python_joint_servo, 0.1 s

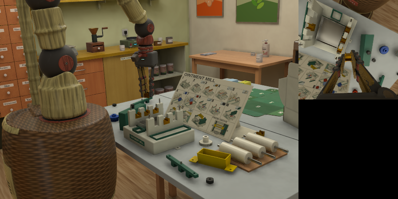R joints -12 -6 36 115 2 35 -20, 420 90 885, 0 2 -100, -51 86 2, 19. Torso joints 150. Base. Camera -219 -1152 1254, 44 85 -28, 88 -47 -6
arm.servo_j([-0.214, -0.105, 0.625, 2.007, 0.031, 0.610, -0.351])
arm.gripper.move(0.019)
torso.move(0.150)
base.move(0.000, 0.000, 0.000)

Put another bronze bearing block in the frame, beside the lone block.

arm.servo_j([-0.080, -0.115, 0.614, 2.009, 0.009, 0.630, -0.327])
arm.gripper.move(0.009)
